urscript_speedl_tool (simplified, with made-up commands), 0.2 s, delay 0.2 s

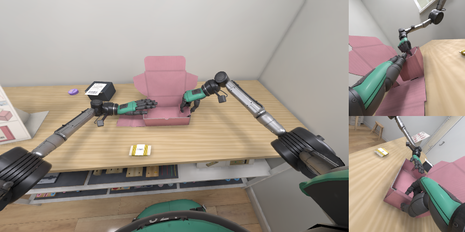R 70 433 426, -17 98 0, -98 -17 -1, 13, tips 14 28 124, 15 67 125, 7 45 63, -10 42 56, -22 42 51. L -158 478 416, 60 80 6, -77 60 -22, 29, tips 56 -104 74, 27 -144 97, 4 -154 102, -18 -145 97, -40 -123 84. Base. Head -8 43. Camera 488, 1 74 67, 100 -1 0

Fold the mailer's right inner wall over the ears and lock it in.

right: speedl(in_tool([0.000, 0.000, 0.000, 0.00, 0.00, 0.00]), a=5)
right: rq_move(255)
right: set_thumb([0.000, 0.000, 0.000])
right: set_index([0.000, 0.000, 0.000])
right: set_middle([0.000, 0.000, 0.000])
right: set_ring([0.000, 0.000, 0.000])
right: set_little([0.000, 0.000, 0.000])
left: speedl(in_tool([-0.001, 0.011, 0.011, 0.00, 0.00, 0.00]), a=5)
left: rq_move(175)
left: set_thumb([0.000, 0.000, 0.000])
left: set_index([0.000, 0.000, 0.000])
left: set_middle([0.000, 0.000, 0.000])
left: set_ring([0.000, 0.000, 0.000])
left: set_little([0.001, 0.000, 0.008])
set_base([0.000, 0.000, 0.00])
set_head([0.00, 0.00])
